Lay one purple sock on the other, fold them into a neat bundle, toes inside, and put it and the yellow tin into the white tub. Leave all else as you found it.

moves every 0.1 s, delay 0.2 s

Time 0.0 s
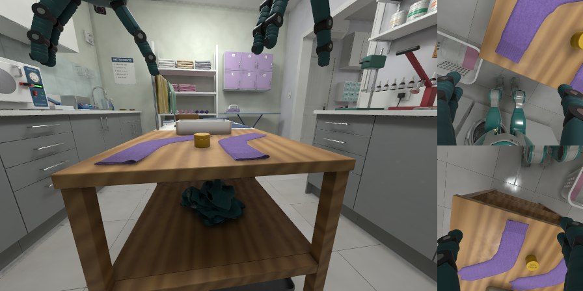C513 R533482312501600500412500453126t500425646i512574647m488574647e605443309 L454485316500600500588501547126t500575645i512426647m488426647e408437259 E472513

hold
R500499500 L500501500
R500497500
R500494500e499497502 Le499497500
R500491500e499494502 Le499494500
R500489500e500491501 Le500492499
R500487499e500490500 L500503500e500493500
R500484499e500487500 Le500491499
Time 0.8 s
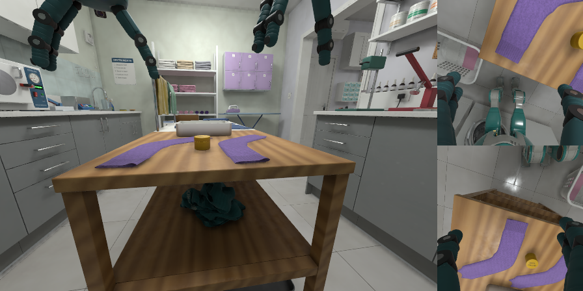C513 R533482312500600500412500453126t500425646i512574647m488574647e605444309 L454488316500600500588500547126t500575645i512426647m488426647e407438258 E472513

R500482500501500500500e500485500 Le500490499
R500481500e500484500 Le500490499
R500479500e499484500 L500502501e500489499
R500478500e499484501 Le501490499
R500479500e500482500 Le502489499
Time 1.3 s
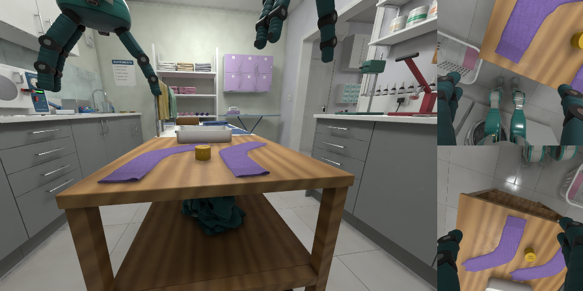C513 R534480311500600501412501453126t500425646i512574647m488574647e605444308 L455497315500600500588501547126t500575645i512426647m488426647e408441257 E472513

R500480500e501479498 Le503486498
R500479500e502477496 Le505485496
R500478499e501477496 Le505485497
R500480499e500481497 Le506487497
R500483500501500500500e500484497 Le506489496
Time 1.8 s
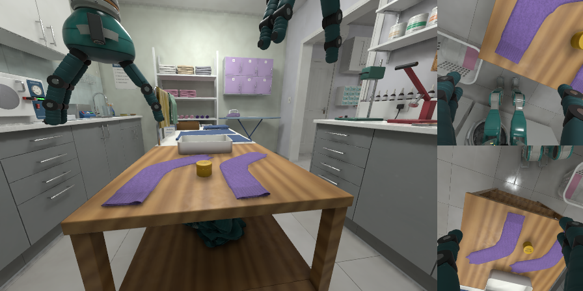C513 R535482309500600501412500453126t500425646i512574647m488574647e606446305 L456510313500600499588501547126t500575645i512426647m488426647e411447254 E472513

R500483501e501484496 Le508488495
R500484500500500500500e501482495 L500499500e511487494
R500487500e501483494 Le513488493
R500491500e500489496 L500500500e511491494
R500494501e498495498 L500501500e508495496
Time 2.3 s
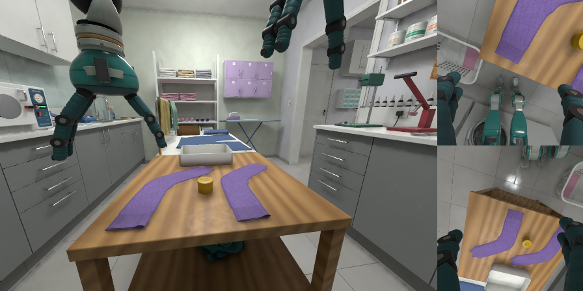C513 R536486308500600501412500453126t500425646i512574647m488574647e606451302 L456524312500600500588501547126t500575645i512426647m488426647e417454250 E472513

R499496501499500500500e497500501 L500500500e505498497
R499497501e497502502 Le503496497
R500500501500500499500e497504503
L500500499
R500498500500500500500
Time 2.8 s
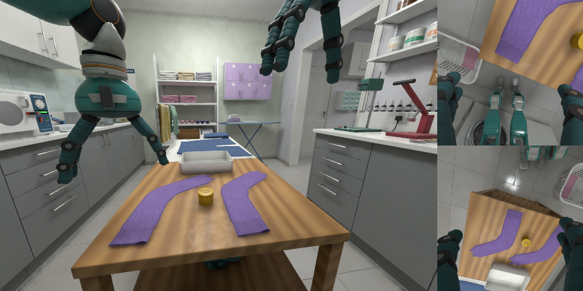C513 R535491308500600500412500453126t500425646i512574647m488574647e605457302 L456531312500600499588500547126t500575645i512426647m488426647e420459248 E472513

hold
hold
B502499498
B510497491
B523494479
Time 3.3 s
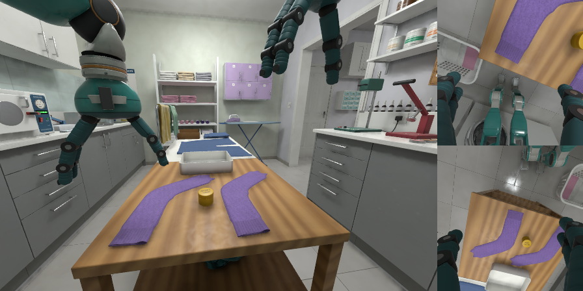C513 R536490308501600500412500453126t500425646i512574647m488574647e605457302 L456530312500600499588500547126t500575645i512426647m488426647e420459249 E472513

B536490466
B547486456
B554482449
B558481445
B559481444
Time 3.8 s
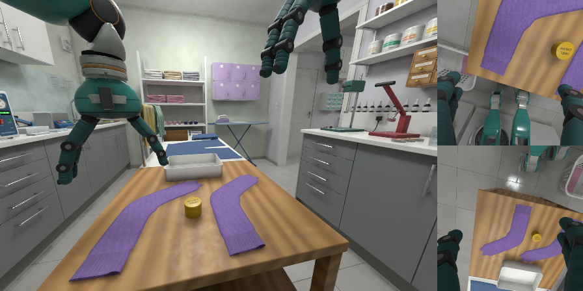C513 R536490308501600500412501453126t500425646i512574647m488574647e607457304 L456530312500600500588500547126t500575645i512426647m488426647e420459254 E472513

B557482446
B552483451
B543486458
B532490469
B519494481
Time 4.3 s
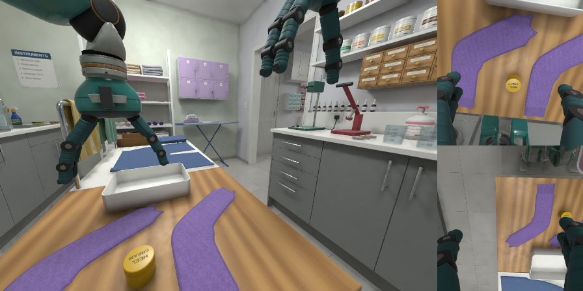C513 R536490308501600499412500453126t500425646i512574647m488574647e606457302 L456530312500600499588501547126t500575645i512426647m488426647e420458251 E472513

hold
hold
hold
hold
L500501502
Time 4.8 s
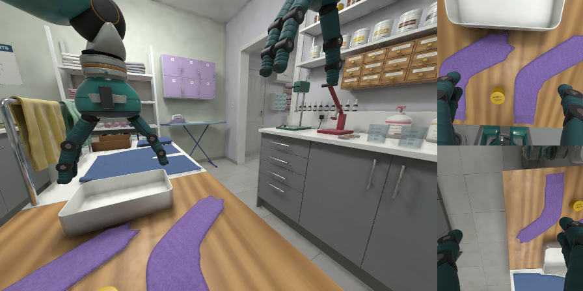C513 R536490308501600500412500453126t500425646i512574647m488574647e605457302 L456530312500600499588501547126t500575645i512426647m488426647e420459248 E472513

hold
hold
hold
hold
hold
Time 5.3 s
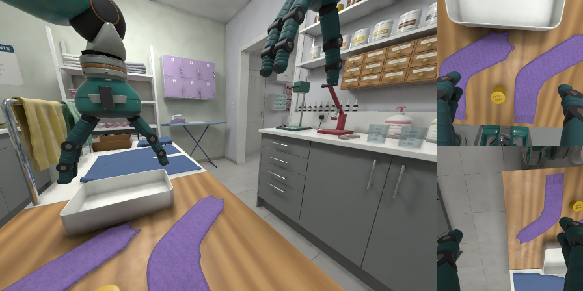C513 R536490308501600500412500453126t500425646i512574647m488574647e605457302 L456530312500600500588500547126t500575645i512426647m488426647e420459248 E472513

E503504
E520524
E545555
E571588
E587607
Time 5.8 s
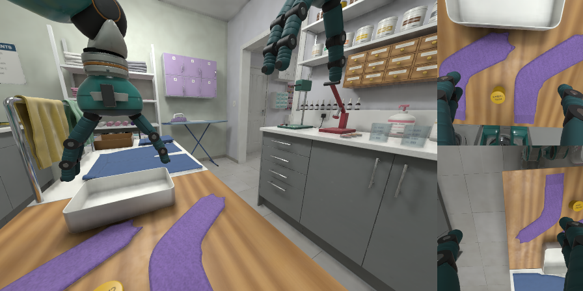C516 R539489306501600500410500456126t500425646i512574647m488574647e608456298 L460529313500600500590500543126t500575645i512426647m488426647e421457251 E474516

E587607
E569585
E542552
hold
hold
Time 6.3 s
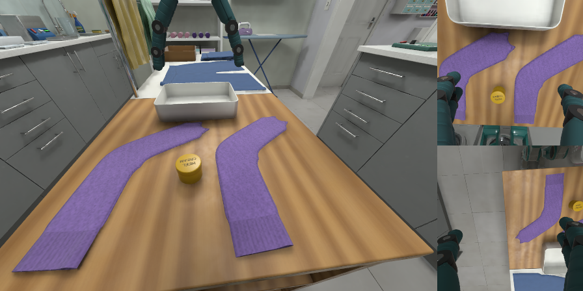C545 R569476286500600499400500496126t500425646i512574647m488574647e629443250 L499516324500600500600500504126t500575645i512426647m488426647e438444283 E498545

hold
hold
hold
hold
R494505504500506500500t500506500i500494500m500494500 L496501495500497500500t500494500i500506500m500506500
R487511509500514501500t500512500i500488500m500488500 L491502490500493500500t500488500i500512500m500512500
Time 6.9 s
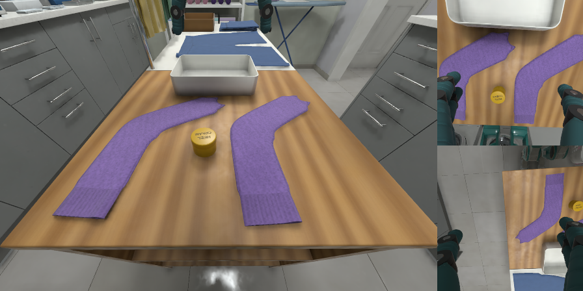C548 R571475283500600499400500500126t500425646i512574647m488574647e629442245 L503515324500600500600500499126t500575645i512426647m488426647e441443286 E500548

R480518515500521501500t500511500i500489500m500489500 L486504486500488500500t500489500i500511500m500511500
R476522518500526501500t500509499i500490499m500490499 L483504483500486500500t500491500i500511500m500511500
R474523519500528501500t500507500i500489500m500489500 L482504480500485500500t500493500i500511500m500511500
R475522519500528501500t500506500i500489500m500489500 L482504480500485500500t500494500i500511500m500511500
R475523518501528501500t500506500i500488500m500488500 L481505480500485500500t500494500i500511500m500511500
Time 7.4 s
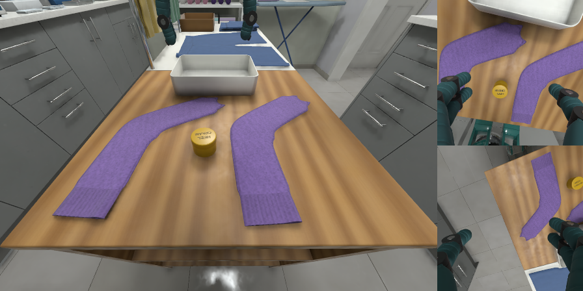C548 R561484291499600499408499539100t500440646i512557647m488557647e624445255 L496517316500600500598500520100t500560646i512443647m488443647e431440284 E500548

R474523518501528501500t500507500i500489500m500489500 L481505480500485500500t500494500i500511500m500511500
R474523519501528501500t500507500i500489500m500489500 L482504480500485500500t500493500i500511500m500511500
R474523519501529501500t500508500i500488500m500488500 L482505481500485500500t500492500i500511500m500511500
R475523518501529502500t500509500i500488500m500488500e482508517 L482505481499485500500t500491500i500512500m500512500
R475523518500528502500t500509500i500488500m500488500e481507517 L482505480499485500500t500491500i500512500m500512500
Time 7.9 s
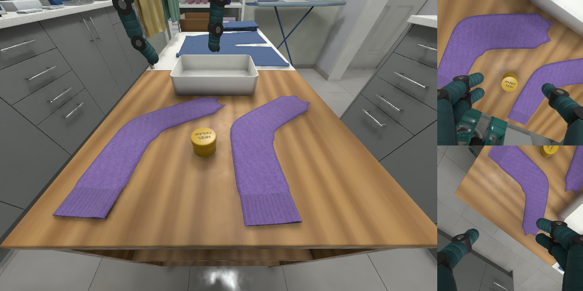C548 R547497301497600500440498580072t500450646i512540647m488540647e614451267 L486519305500600501588500547073t500550646i512460647m488460647e419437281 E500548

R475523519500528502500t500509500i500488500m500488500 L481505480500485500500t500491500i500512500m500512500e482493490
R474524519501528501500t500510500i500489500m500489500 L481506480500485500500t500491500i500512500m500512500e483493490
R474522518501528501500t500512500i500494500m500494500 L482504481500485500500t500489500i500506500m500506500
R475524518501528501500t500512500i500496500m500496500 L482508480499485500500t500488500i500505500m500505500
R475523519501528502500t500512500 L482508480500485500500t500487500
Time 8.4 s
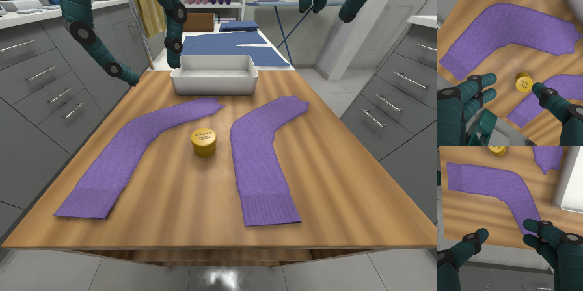C548 R533509311495600502488498599041t500465646i512523647m488523647e602456276 L476522295500600500572500570042t500536646i512476647m488476647e410434276 E500548

R474523518501528502500t500507498i500492498m500492498 L482509480500485500500t500496499i500505499m500505499
R474523518501529501500t500503500i500499500m500499500 L481510480500485500500t500487495i500511496m500511496
R474523518501529501500t500502500 L481511480500485500500t500496500i500500499m500500499
R474523519501528502500 L482513480500485500500t500498501i500497501m500497501
R475524518501528502500 L481515481500485500500
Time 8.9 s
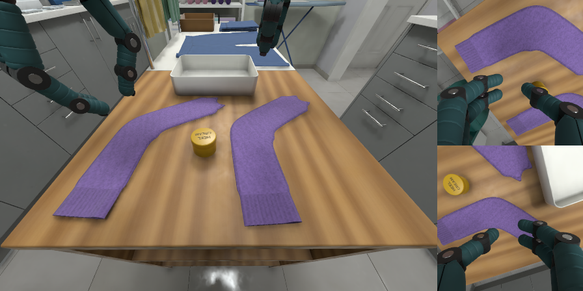C548 R519522321495600505541498591026t500476645i512520647m488520646e588463283 L466527284500600500549500587018t500520644i512484645m488484645e401435270 E500548

R475524518501528501500 L482516481500486500500
R474524518501528501500 L482517481500486500500e487506492
R474523519501528501500 L482519481500486500500e487508493
R475523518501527501500 L483519483500486500500e487511493
R479519515501523501500 L487517486500489500500e489511495
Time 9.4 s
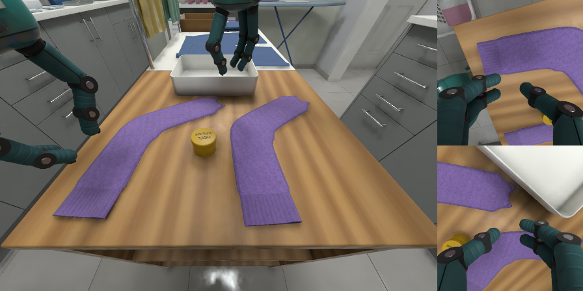C548 R505535331496600507581499558026t500478645i512521647m488521647e570471287 L456536273500600501524500597025t500522646i512480647m488480647e393439266 E500548

R484513511501517501500 L491512489500492500500e492508496
R490510508501512501500 L493510492500495500500e495506497
R494507505501508501500 L496506496500497500500
R497503502 L498503498500498500500
hold
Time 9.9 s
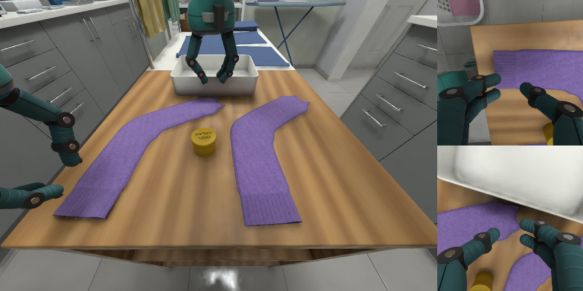C548 R497542336497600508595500532026t500478645i512521647m488521647e558475287 L452542268500600500510500599025t500522646i512480647m488480647e389443264 E500548

L500500500
hold
R499500500 L500501500
R499506499 L500507499
R498514498 L500514497
R498521497 L500520496
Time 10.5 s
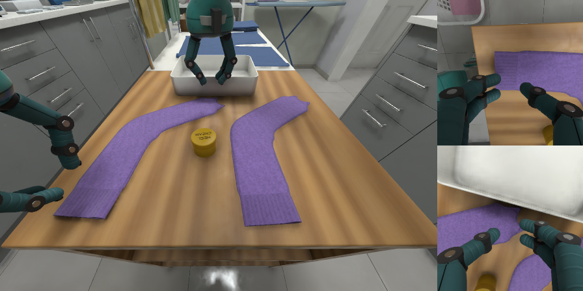C548 R496543336497600508595500531026t500478645i512521647m488521647e557476287 L451544267500600500509500600025t500522646i512480647m488480647e389444264 E500548

R498522497 L500522497
R499519498 L500519498
R500514499e498504500 L500514499
R500510500 L500510500
R500506500 L500506500
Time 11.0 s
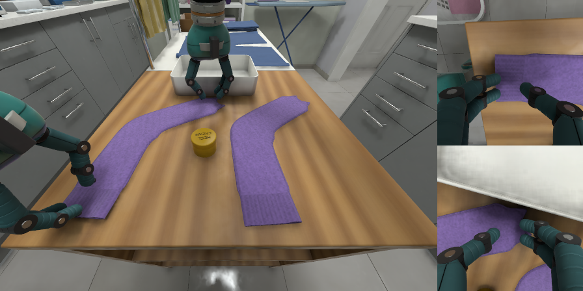C548 R496553335497600508595500531026t500478645i512521647m488521647e556481286 L451553266500600500510500600025t500522646i512480647m488480647e390452267 E500548

hold
L500501500
hold
hold
hold
